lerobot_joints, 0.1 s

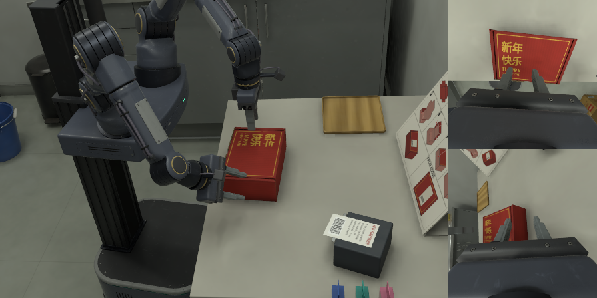R joints 37 31 -9 100 57 51 -81, 482 -378 945, 56 54 -63, 7 -79 -61, 47. L joints -47 61 -9 67 -9 65 51, 468 -153 987, 3 0 -100, 7 -100 0, 41. Torso joints 556. Base. Camera 817 -1382 1885, -27 74 -61, 96 26 -10
{"right_j1.pos": 37.2, "right_j2.pos": 31.4, "right_j3.pos": -8.7, "right_j4.pos": 100.1, "right_j5.pos": 57.3, "right_j6.pos": 51.0, "right_j7.pos": -81.4, "right_grip.pos": 43, "left_j1.pos": -47.1, "left_j2.pos": 60.7, "left_j3.pos": -8.5, "left_j4.pos": 67.0, "left_j5.pos": -9.4, "left_j6.pos": 65.2, "left_j7.pos": 51.0, "left_grip.pos": 37, "t1.pos": 555.5, "forward.pos": 0.0, "left.pos": 0.0, "turn_left.pos": 0.0}

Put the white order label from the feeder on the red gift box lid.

{"right_j1.pos": 40.0, "right_j2.pos": 35.0, "right_j3.pos": -6.7, "right_j4.pos": 97.1, "right_j5.pos": 64.5, "right_j6.pos": 52.2, "right_j7.pos": -79.0, "right_grip.pos": 41, "left_j1.pos": -46.2, "left_j2.pos": 66.0, "left_j3.pos": -7.8, "left_j4.pos": 54.9, "left_j5.pos": -8.8, "left_j6.pos": 72.4, "left_j7.pos": 49.6, "left_grip.pos": 34, "t1.pos": 555.5, "forward.pos": 0.0, "left.pos": 0.0, "turn_left.pos": 0.0}
